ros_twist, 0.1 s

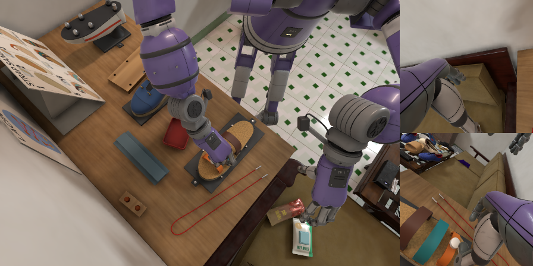R 480 -225 124, 1 2 -100, 59 81 3, 28, tips 17 18 107, 16 78 108, 6 44 74, -10 40 66. L 598 -26 260, 0 0 -100, -100 0 0, 96, tips 15 12 123, 21 -106 124, 4 -106 125, -13 -107 122. Base. Camera 701 -291 814, -39 1 -92, -8 100 5

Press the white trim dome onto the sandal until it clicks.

right_twist: {linear: {x: -0.104, y: 0.045, z: 0.151}, angular: {x: 0.00, y: 0.00, z: 0.00}}
right_gripper: {position: 0.044}
right_thumb: {thumb_x: 0.003, thumb_y: -0.037, thumb_z: 0.061}
right_index: {index_x: 0.003, index_y: 0.040, index_z: 0.067}
right_middle: {middle_x: 0.000, middle_y: 0.000, middle_z: 0.000}
right_ring: {ring_x: 0.000, ring_y: 0.000, ring_z: 0.000}
left_twist: {linear: {x: 0.000, y: 0.000, z: 0.000}, angular: {x: 0.00, y: 0.00, z: 0.00}}
left_gripper: {position: 0.096}
left_thumb: {thumb_x: 0.000, thumb_y: 0.000, thumb_z: 0.000}
left_index: {index_x: 0.000, index_y: 0.000, index_z: 0.000}
left_middle: {middle_x: 0.000, middle_y: 0.000, middle_z: 0.000}
left_ring: {ring_x: 0.000, ring_y: 0.000, ring_z: 0.000}
cmd_vel: {linear: {x: 0.000, y: 0.000}, angular: {z: 0.00}}
